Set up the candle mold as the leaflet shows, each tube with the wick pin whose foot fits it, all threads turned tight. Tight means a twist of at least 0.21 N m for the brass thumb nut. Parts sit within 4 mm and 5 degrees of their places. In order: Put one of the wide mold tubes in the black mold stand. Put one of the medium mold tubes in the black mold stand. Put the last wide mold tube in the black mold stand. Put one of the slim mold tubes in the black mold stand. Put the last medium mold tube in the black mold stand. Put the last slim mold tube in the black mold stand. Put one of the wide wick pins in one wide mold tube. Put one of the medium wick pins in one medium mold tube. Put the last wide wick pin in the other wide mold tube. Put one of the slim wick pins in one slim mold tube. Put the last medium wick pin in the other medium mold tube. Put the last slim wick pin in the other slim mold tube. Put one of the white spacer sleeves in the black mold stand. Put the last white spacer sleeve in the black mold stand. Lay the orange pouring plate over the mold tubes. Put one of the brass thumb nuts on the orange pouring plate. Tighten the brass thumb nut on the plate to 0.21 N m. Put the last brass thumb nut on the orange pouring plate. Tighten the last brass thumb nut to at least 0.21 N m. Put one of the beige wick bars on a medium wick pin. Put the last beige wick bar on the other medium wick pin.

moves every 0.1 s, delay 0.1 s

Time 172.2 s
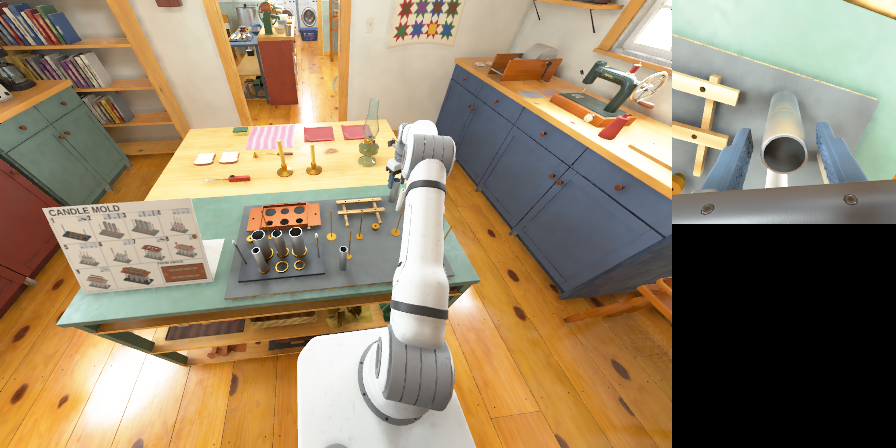C549 R566661446500600500588500547050e549572360 E493549

R500500499
hold
hold
hold
hold
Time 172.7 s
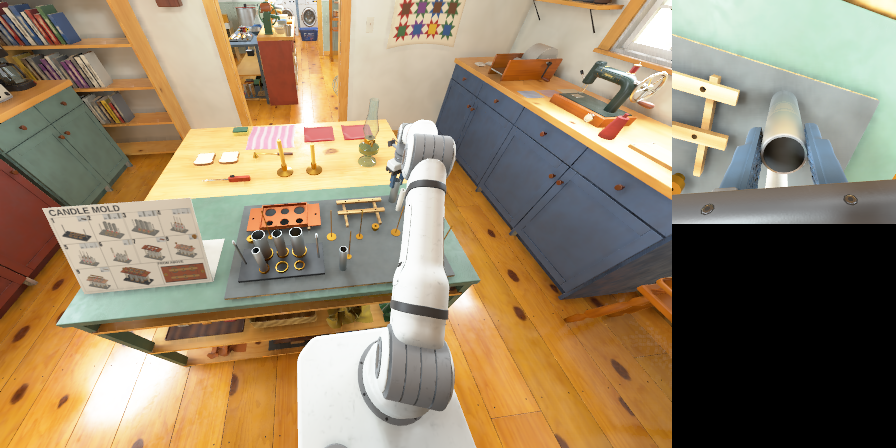C549 R566661446500600500588500547035e549572359 E493549

R500491500
R499480499
R497465498
R494456495
R488451490
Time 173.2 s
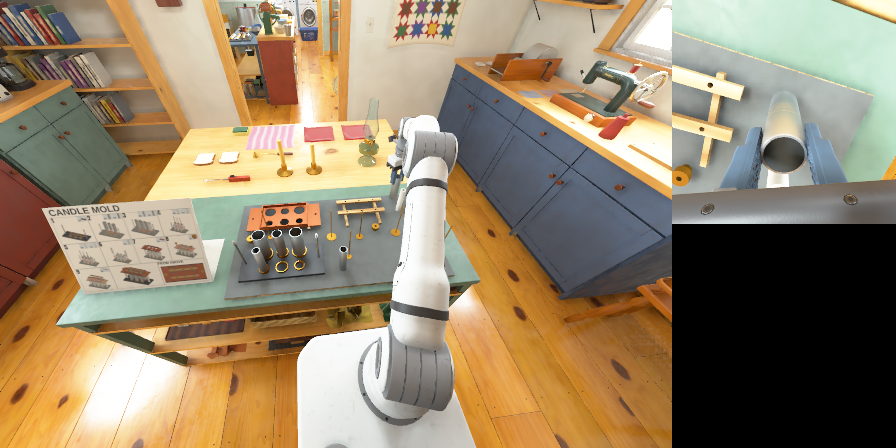C549 R565652445500600500588500547035e548566356 E493549

R481451485500501500500
R473456479
R468462474499502500500
R463471470
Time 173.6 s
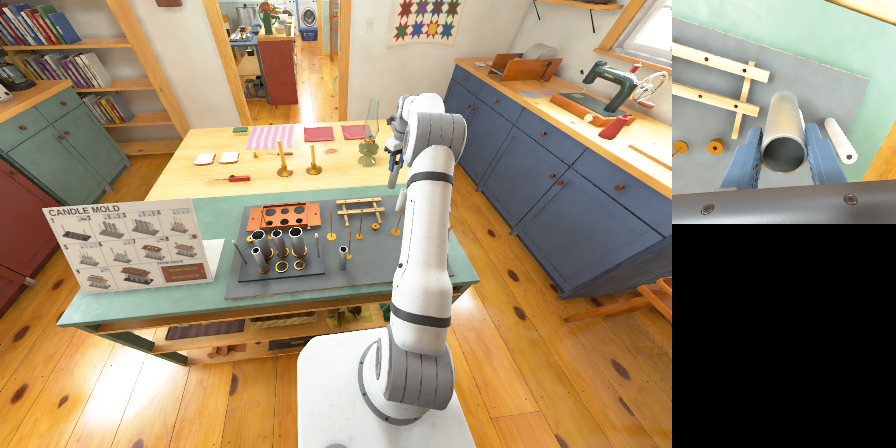C549 R556633438500600501589499546035e542552347 E493549

R460478468500502501500
R458484466500502501500
R457486465500502500500
R456487465499502500500
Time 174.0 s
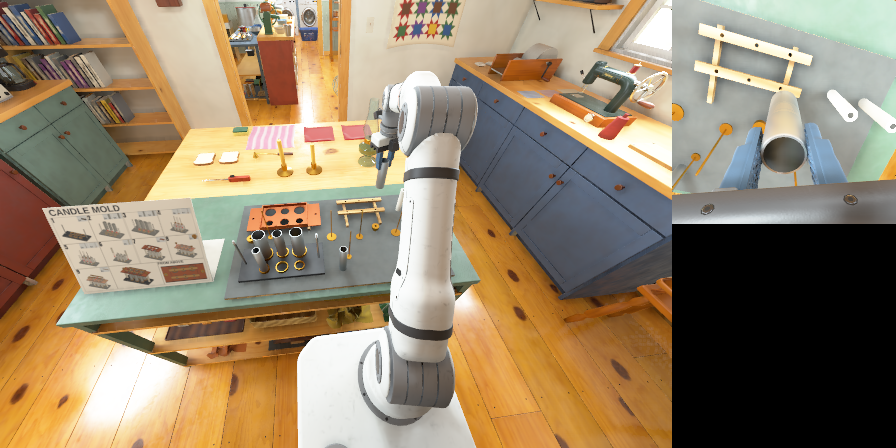C549 R542625427500600501590500544035e536541337 E493549

R456487465499502500500
R457488465499502500500
R457488465500502500500
R457488465500503501500
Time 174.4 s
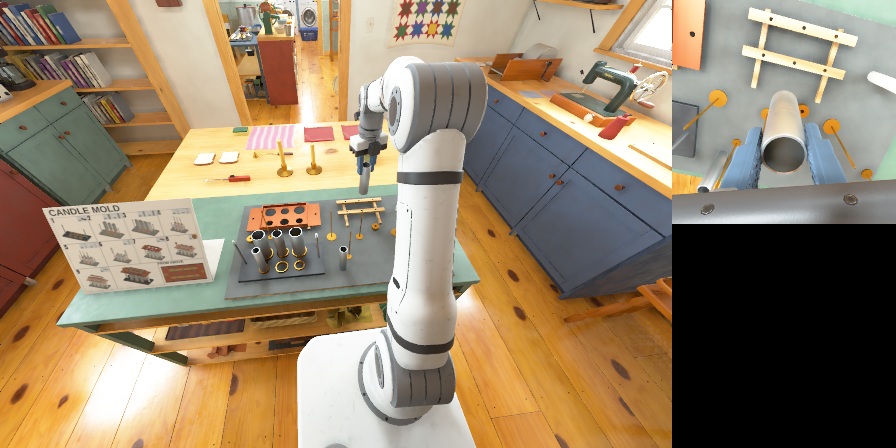C549 R524620412501600500591499541035e529532324 E493549

R457487466
R457488466499502501500
R456488466499502500500
R456488465500502500500
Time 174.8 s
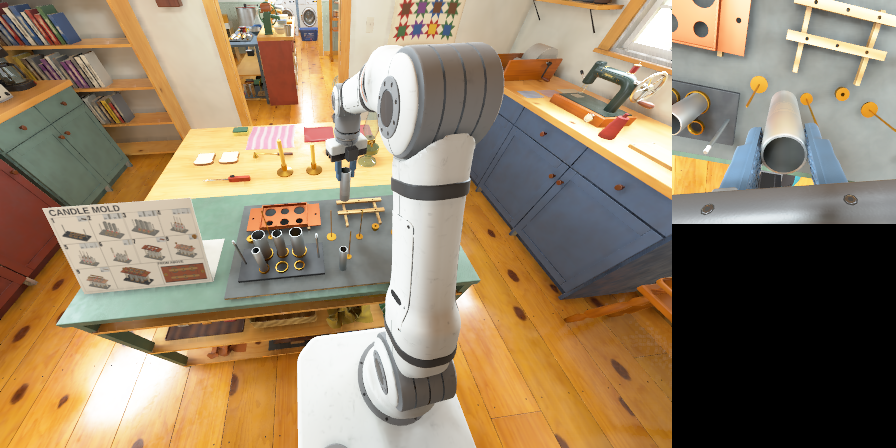C549 R503615396500600500593500538035e523525310 E493549

R457487465500502500500
R457488465499502501500
R457488466499502501500
R456488466500502500500
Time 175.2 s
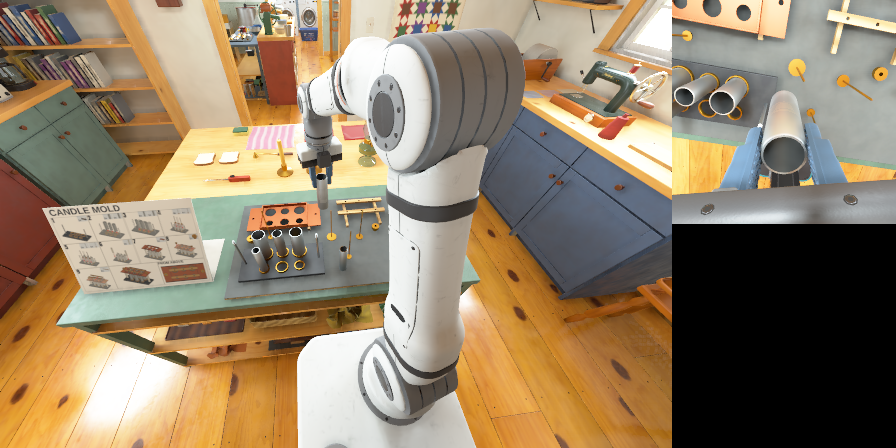C549 R487610384500600500594500535035e520522302 E493549

R456489465500502500500
R456494465500502501500
R457502466499502501500
R460514468499502500500
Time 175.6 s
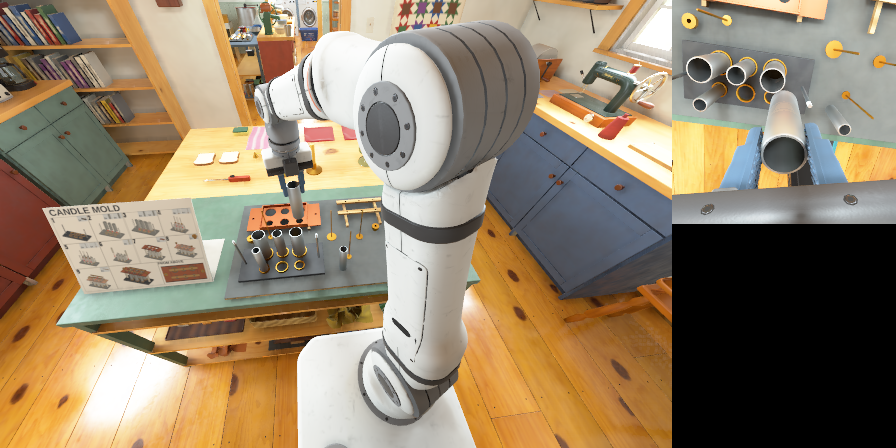C549 R467607368500600501595500532035e516520294 E493549

R464527472499502500500
R473540479
R483549486500501501500
R491555493
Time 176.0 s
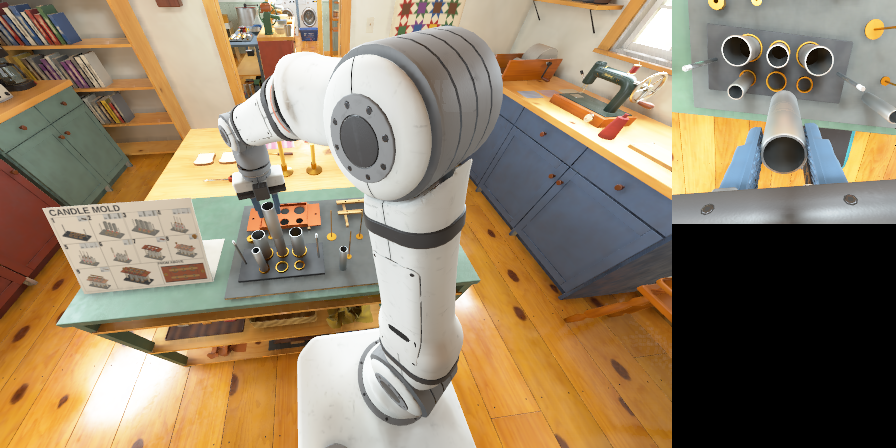C549 R454619357501600500595499530035e510522296 E493549

R496555497
R499551500
R501545500
R501534500
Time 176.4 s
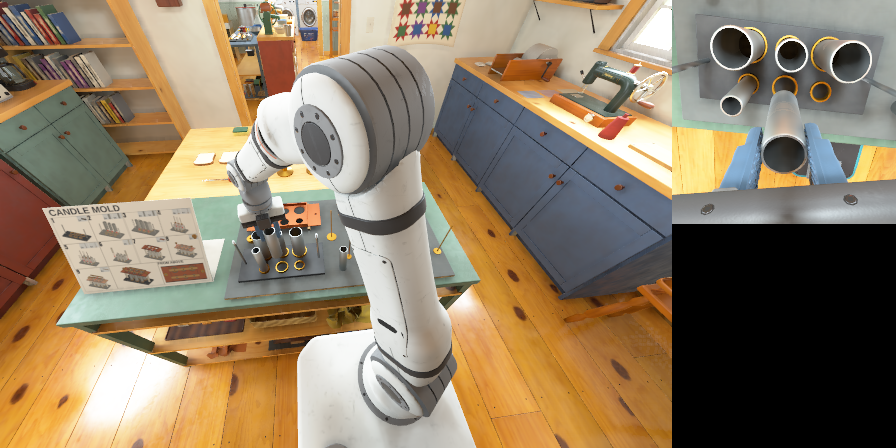C549 R452641356500600500596500530035e502527303 E493549

R501522500
R500510500
hold
hold
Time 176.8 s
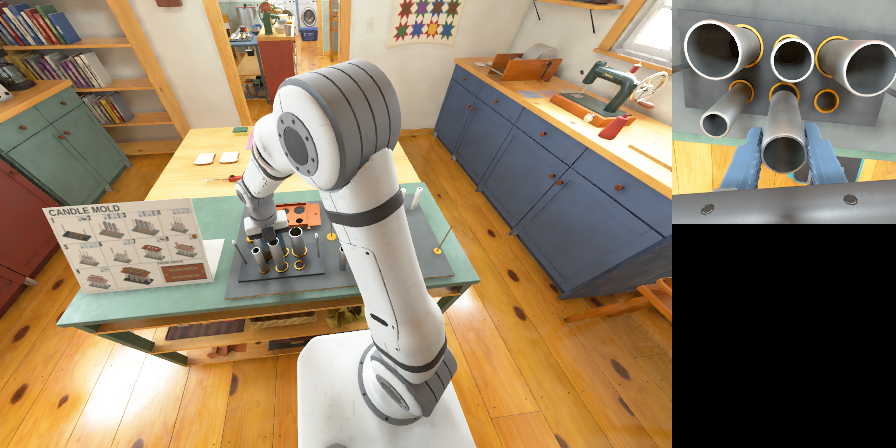C549 R452650356500600500596500530035e500528306 E493549

hold
hold
R501506500
R501513500
R501516500
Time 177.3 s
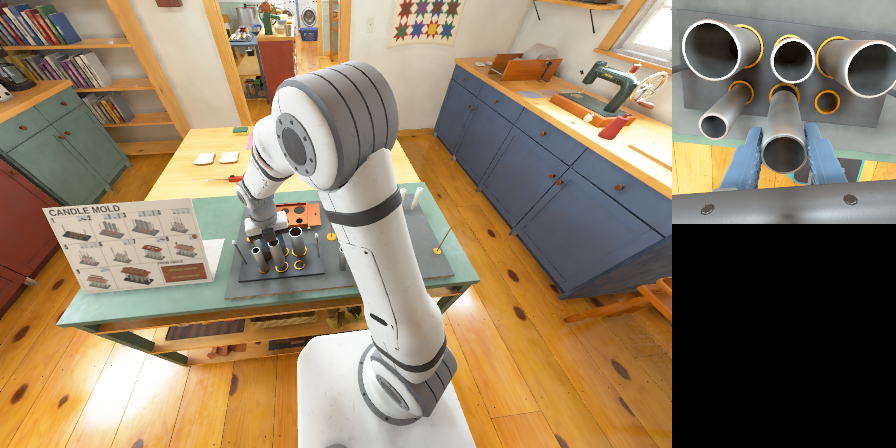C549 R452652356500600500596500530035e499529307 E493549

R501513500
R501510499
R500508499
R499507500
